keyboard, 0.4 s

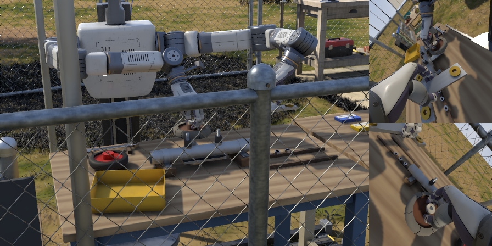R 13 548 1649, 0 100 0, 52 0 -85, 27, tips 15 26 124, 24 67 125, 6 67 125, -10 42 56, -22 41 51. L 266 484 1642, 1 100 -3, 96 0 29, 34, tips 15 -22 124, 23 -71 126, 6 -71 125, -11 -43 56, -22 -42 51. Base. Camera 651, -1 31 95, 100 2 0

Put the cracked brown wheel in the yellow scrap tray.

R> a3 r57 s2 x15 L> x15
